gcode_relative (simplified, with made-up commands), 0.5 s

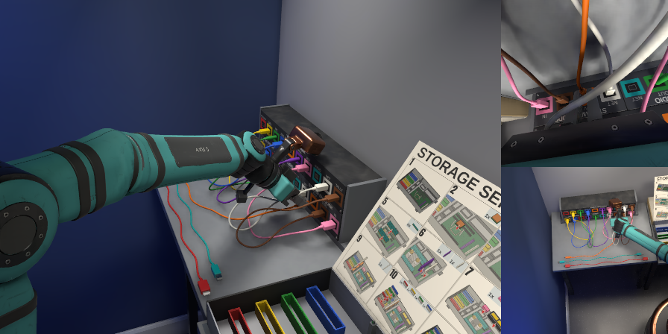R 789 -294 60, 43 -56 -71, 80 61 0, 10. Camera -97 -401 641, 85 23 -48, 27 -96 2

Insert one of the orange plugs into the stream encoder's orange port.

G91 G1 X7.0 Y-8.1 Z0.0 A0.0 B0.0 C0.0 S0.0
